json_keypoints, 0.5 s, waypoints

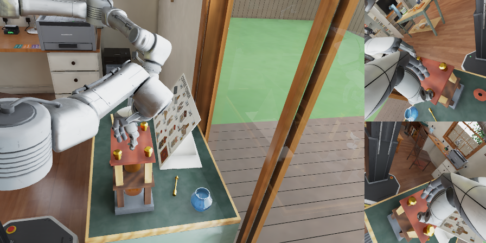R 538 -179 323, 0 0 -100, -49 87 0, 36, tips 14 24 134, 26 76 135, 6 77 135, -11 44 71. L 587 -29 329, 0 0 -100, 55 83 0, 36, tips 14 -25 134, 26 -76 136, 7 -77 135, -11 -43 71. Base. Camera 518 -844 866, 23 79 -57, 97 -21 9
{"right": {"points": [537.8, -179.8, 443.4, 552.2, -203.6, 323.4, 524.4, -154.9, 323.5], "thumb": [14.3, 24.3, 133.8], "index": [26.1, 76.3, 134.9], "middle": [6.4, 76.8, 135.0], "ring": [-10.8, 43.6, 71.4]}, "left": {"points": [586.7, -28.8, 448.9, 602.4, -5.2, 329.0, 571.6, -51.8, 328.8], "thumb": [14.3, -24.6, 133.7], "index": [25.9, -76.4, 135.7], "middle": [6.9, -77.0, 135.2], "ring": [-11.0, -43.0, 71.2]}, "base": [0.0, 0.0, 0.000]}

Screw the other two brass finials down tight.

{"right": {"points": [564.3, -179.7, 443.1, 591.7, -188.2, 323.2, 537.6, -170.9, 323.0], "thumb": [14.6, 24.3, 133.9], "middle": [6.4, 77.3, 135.1], "ring": [-10.8, 43.4, 70.8]}, "left": {"points": [562.6, -20.0, 439.8, 558.9, 7.9, 319.8, 566.8, -47.7, 319.8], "index": [25.9, -76.1, 135.7], "middle": [6.9, -76.8, 135.2], "ring": [-11.0, -43.0, 71.3]}, "base": [0.0, -0.4, 0.000]}
